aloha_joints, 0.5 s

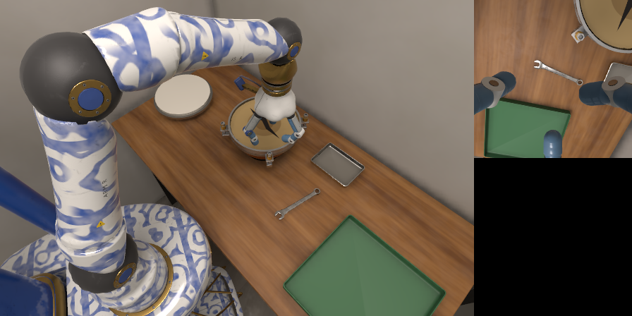R joints -36 17 -17 99 6 65 13, 464 170 1082, -2 1 -100, 100 7 -1, 59, tips 0 -46 146, 29 17 136, -29 17 136. Torso joints 567. Base. Camera 267 -225 1642, 14 54 -83, 93 -35 -7
[-0.628, 0.305, -0.293, 1.719, 0.112, 1.142, 0.226, 0.42, 0.000, -0.046, 0.146, 0.029, 0.017, 0.136, -0.029, 0.017, 0.136, 0.567, 0.000, 0.000, 0.000]

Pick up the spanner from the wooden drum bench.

[-0.575, 0.486, -0.430, 1.823, 0.274, 0.881, 0.548, 0.25, 0.000, -0.026, 0.133, 0.022, 0.013, 0.133, -0.022, 0.013, 0.133, 0.568, 0.000, 0.000, 0.000]
